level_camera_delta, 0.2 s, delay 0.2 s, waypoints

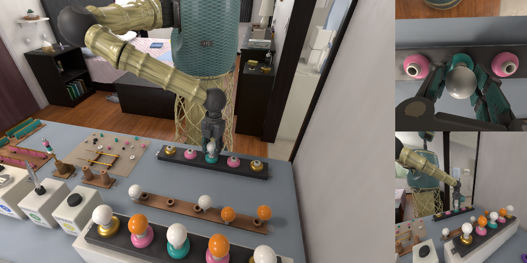R 57 570 624, 0 100 0, 84 0 -54, 41. Camera 656, 0 61 79, 100 1 0

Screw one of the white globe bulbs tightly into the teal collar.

R501499500501597500496
